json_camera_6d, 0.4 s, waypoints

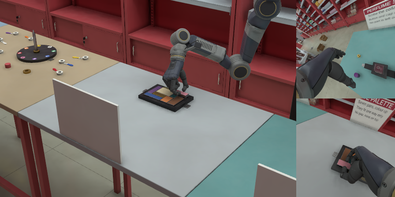R 136 -18 1773, 31 92 25, -63 39 -67, 10, tips 18 29 107, 18 63 108, 7 45 63, -10 43 56, -22 41 51. L 727 7 1201, 0 89 47, -12 -46 88, 96, tips 15 12 123, 21 -106 124, 4 -106 125, -13 -107 122, -28 -104 102. Base. Camera 1695, -2 -87 -49
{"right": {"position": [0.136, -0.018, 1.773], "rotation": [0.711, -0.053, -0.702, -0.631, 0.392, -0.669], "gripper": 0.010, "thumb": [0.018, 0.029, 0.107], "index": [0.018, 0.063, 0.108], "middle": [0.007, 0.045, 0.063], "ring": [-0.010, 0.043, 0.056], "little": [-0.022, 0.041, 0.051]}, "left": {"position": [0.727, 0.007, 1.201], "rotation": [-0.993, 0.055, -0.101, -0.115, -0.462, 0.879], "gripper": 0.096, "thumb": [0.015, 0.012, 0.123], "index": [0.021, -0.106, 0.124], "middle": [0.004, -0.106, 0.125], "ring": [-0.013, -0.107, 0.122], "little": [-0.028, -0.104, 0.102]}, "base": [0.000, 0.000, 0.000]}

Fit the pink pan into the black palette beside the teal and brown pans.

{"right": {"position": [0.133, -0.015, 1.774], "rotation": [0.710, -0.053, -0.702, -0.632, 0.392, -0.669], "gripper": 0.000, "thumb": [0.018, 0.034, 0.105], "index": [0.019, 0.057, 0.106], "middle": [0.007, 0.045, 0.063], "ring": [-0.011, 0.043, 0.055], "little": [-0.021, 0.041, 0.051]}, "left": {"position": [0.727, 0.007, 1.201], "rotation": [-0.993, 0.056, -0.101, -0.115, -0.463, 0.879], "gripper": 0.096, "thumb": [0.015, 0.012, 0.123], "index": [0.021, -0.106, 0.124], "middle": [0.004, -0.106, 0.125], "ring": [-0.013, -0.107, 0.122], "little": [-0.028, -0.104, 0.102]}, "base": [0.000, 0.000, 0.000]}
